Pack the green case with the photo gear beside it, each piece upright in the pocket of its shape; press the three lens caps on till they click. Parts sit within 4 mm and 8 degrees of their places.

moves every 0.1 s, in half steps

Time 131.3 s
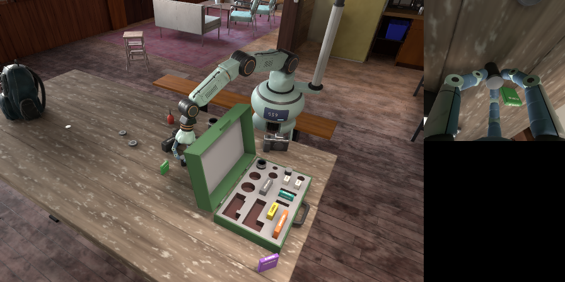C537 R468719506488597481449477417028t500478647i518511648m480512647e538625569

Rt500506497i492495495m509495496
Rt500507497
Rt500505498i494497497m507496497
hold
Rm506496497
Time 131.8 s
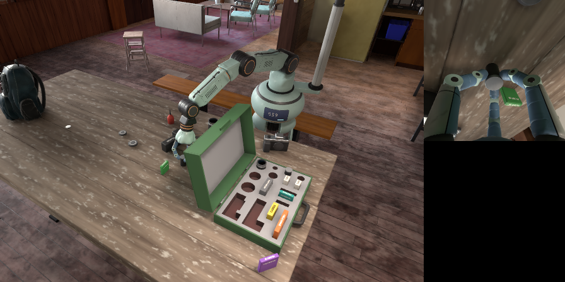C537 R468719506488597481449477417026t500479646i517509646m481511646e538625569

hold
R500496500
R501484502501494502500t500506498m507496497
R504472505503488503500
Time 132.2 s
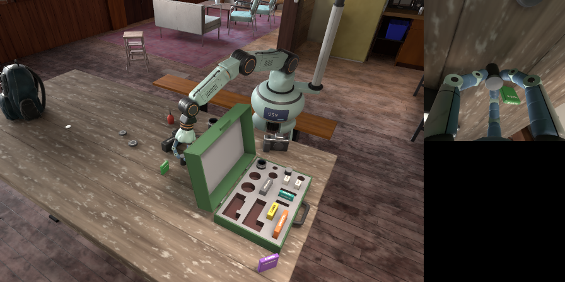C537 R468716507488597481452477415026t500479646i517510646m481511646e538623570

R523470518503482503500
R544472531504476501500
R564468546505472503500t500507497i493496497m508495496
R578466556505470503500i492495497m509494496
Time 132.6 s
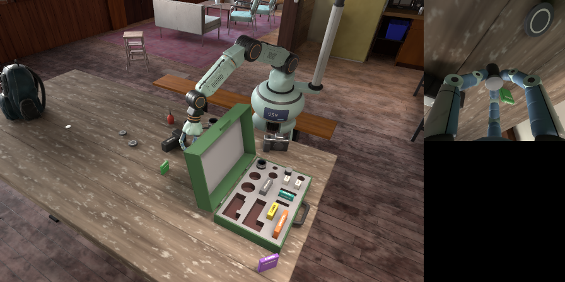C537 R479710514489598481469479407026t500479646i517510646m481511646e543607572

R586464562507468502500
R589464563507468502500
R588466561507470502500
R589468563507470502500
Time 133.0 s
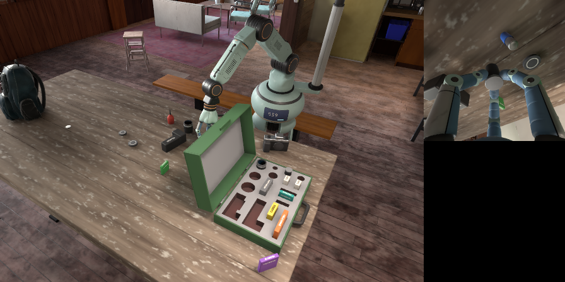C537 R498702528491598483492482402025t500479646i517509646m481511646e555586579

R590468560506468500500
R591468556506466500500
R593470549506466500500
R596472541507464502500
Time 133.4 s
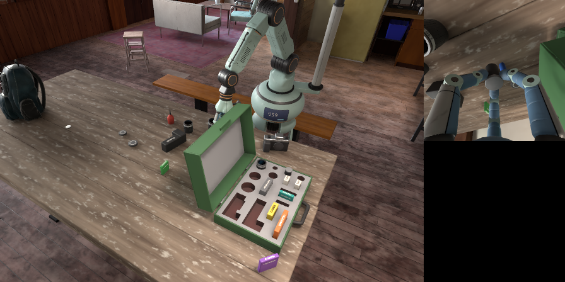C537 R516696538493598484514485402025t500479646i517509646m481511646e567572587

R601474529507460502500
R603478516506458500500
R602482497506454500500
R597488480506454500500
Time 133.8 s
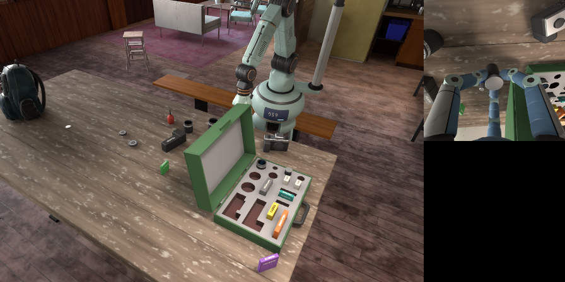C537 R540691542496599486548490413025t500479646i517509646m481511646e580563593

R595494462506454500500
R590500446506454500500
R583504432506456500500
R574508424504458499500
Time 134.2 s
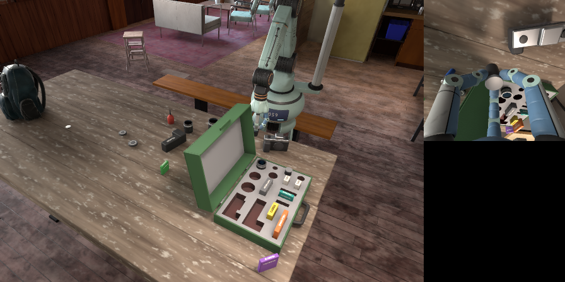C537 R559691530499600490574494433025t500479646i517509646m481511646e587564589

R570508419503458497500
R567508418503456497500
R567506416504456499500
R565506417501456497500
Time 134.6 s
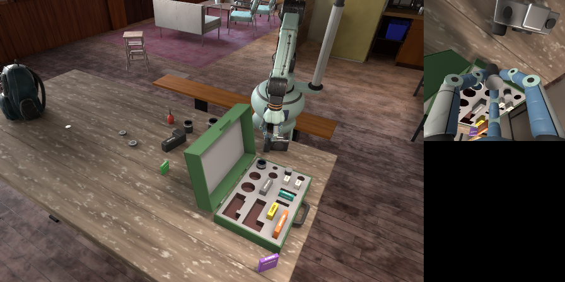C537 R574693512503600494592495461025t500479646i517509646m481511646e590569578

R563504417501454497500
R561502418503452497500
R560502414503450495500
R556500416503450495500
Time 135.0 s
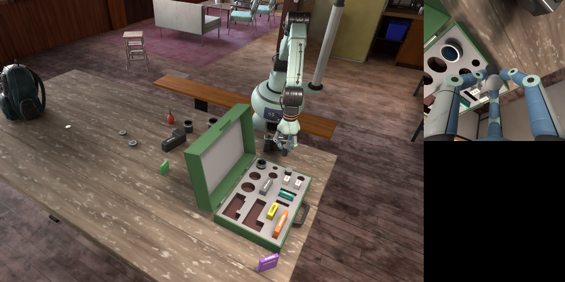C537 R586693496506600498599494492025t500479646i517509646m481511646e594578566

R552500417502448493500
R552502417500448494500
R550508422500450494500
R544516430500454494500
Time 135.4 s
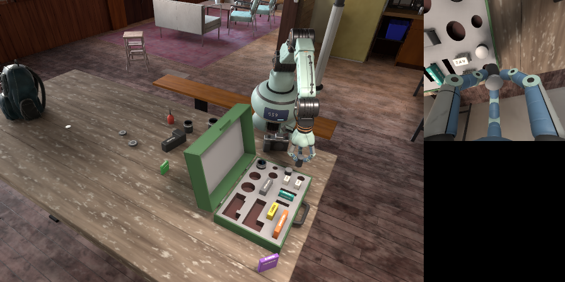C537 R598694476511599504593488534025t500479646i517509646m481511646e598592554

R526530453500468494500
R513542477499480496500
R505542490497490499500
R501536497497494499500
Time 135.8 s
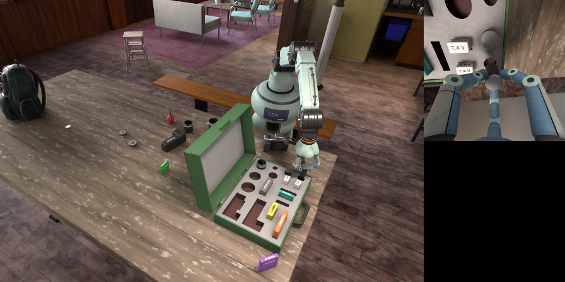C537 R601702472512599506587486547025t500479646i517509646m481511646e599604547

R500520500
R498506501t500508497i492497497m508493496
hold
hold
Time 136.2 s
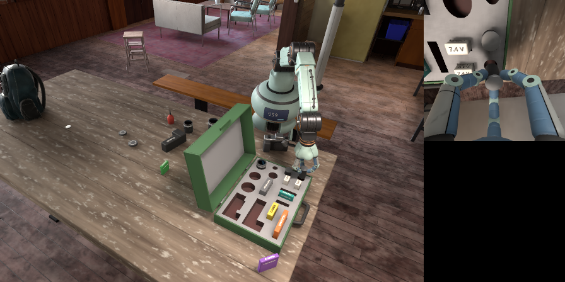C537 R601704472513599505587486548025t500479646i517510646m481510646e599605547

R500500500
R500502500
R497506499503500501500
R497508499503500503500
R497508499
